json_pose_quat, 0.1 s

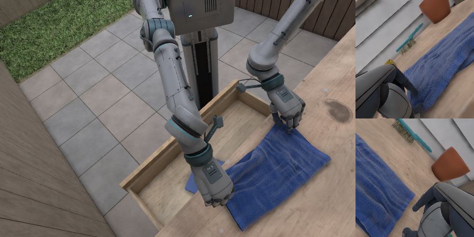R 789 -92 219, 5 -11 -99, 89 46 -1, 18, tips 15 22 122, 15 73 123, 6 36 87, -8 32 78, -18 32 70. L 617 154 179, 21 9 -97, -89 -38 -23, 3, tips 15 -33 121, 15 -67 123, 7 -35 85, -9 -31 77, -18 -32 69. Camera 938 -114 799, -57 -8 -82, 12 98 -17
{"right": {"position": [0.789, -0.092, 0.219], "rotation": [0.049, 0.517, 0.854, -0.034], "gripper": 0.018, "thumb": [0.015, 0.022, 0.122], "index": [0.015, 0.073, 0.123], "middle": [0.006, 0.036, 0.087], "ring": [-0.008, 0.032, 0.078], "little": [-0.018, 0.032, 0.070]}, "left": {"position": [0.617, 0.154, 0.179], "rotation": [0.098, -0.829, 0.547, -0.063], "gripper": 0.003, "thumb": [0.015, -0.033, 0.121], "index": [0.015, -0.067, 0.123], "middle": [0.007, -0.035, 0.085], "ring": [-0.009, -0.031, 0.077], "little": [-0.018, -0.032, 0.069]}}

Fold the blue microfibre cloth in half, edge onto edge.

{"right": {"position": [0.789, -0.092, 0.220], "thumb": [0.014, 0.022, 0.122], "index": [0.015, 0.073, 0.122], "ring": [-0.009, 0.031, 0.078], "little": [-0.018, 0.033, 0.071]}, "left": {"position": [0.609, 0.150, 0.179], "rotation": [0.094, -0.831, 0.545, -0.058], "gripper": 0.006, "thumb": [0.015, -0.031, 0.121], "ring": [-0.009, -0.030, 0.076], "little": [-0.017, -0.032, 0.070]}}
